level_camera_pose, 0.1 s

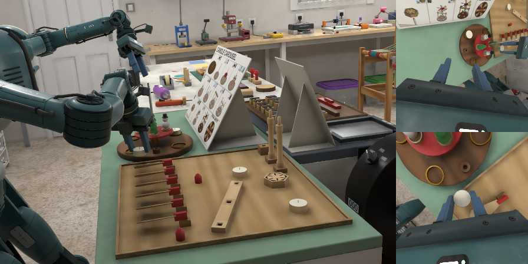R -193 390 1160, 11 94 33, 95 0 -31, 36. L -218 237 1533, 32 83 -47, -32 -37 -87, 48. Base. Camera 450, -2 29 96, 100 8 0
R452597540511594533595500469036 L445559633532583453468463413048 B500500500

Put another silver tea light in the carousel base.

R459595548505594534599500483026
